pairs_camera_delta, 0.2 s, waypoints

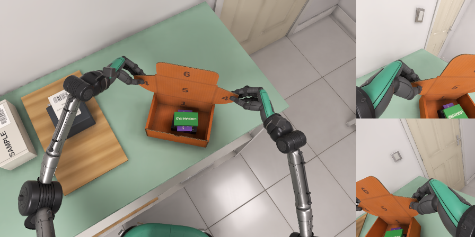R 181 -73 870, -84 -19 51, 34 -91 22, 0, tips 15 38 125, 21 52 126, 4 53 125, -13 51 123, -28 51 110. L -121 -136 883, 69 24 69, 3 94 -35, 6, tips 15 -31 124, 21 -52 126, 4 -52 126, -13 -59 122, -27 -53 109. Base. Camera 962, 2 -35 -94

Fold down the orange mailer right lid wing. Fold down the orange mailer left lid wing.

R: position x=+0 y=+0 z=+0 rotation rx=+0.0 ry=+0.0 rz=+0.0 thumb thumb_x=+2 thumb_y=+21 thumb_z=-10 index index_x=-1 index_y=-12 index_z=-5 middle middle_x=+0 middle_y=-3 middle_z=-2 ring ring_x=+1 ring_y=-5 ring_z=-2 little little_x=+0 little_y=-1 little_z=+0 | L: grip=-6 thumb thumb_x=+2 thumb_y=-21 thumb_z=-6 index index_x=-1 index_y=+8 index_z=-4 middle middle_x=+0 middle_y=+5 middle_z=-3 ring ring_x=+0 ring_y=+3 ring_z=-1 little little_x=+0 little_y=+4 little_z=+0 | base forward=+0 left=+0 turn_left=+0.0
